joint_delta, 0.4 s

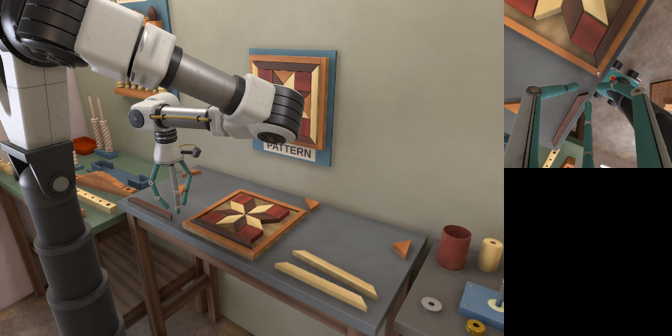R joints 59 35 -103 135 50 -88 -75, 305 -36 59, 0 0 -100, -100 1 0, 41, tips 0 -28 199, 23 14 199, -23 14 199. Torso joints 495. Base. Camera -253 -787 563, 71 58 -40, 62 -78 -4

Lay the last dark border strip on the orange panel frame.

R482321508387516472559500t500500500i500500500m500500500 B500500500
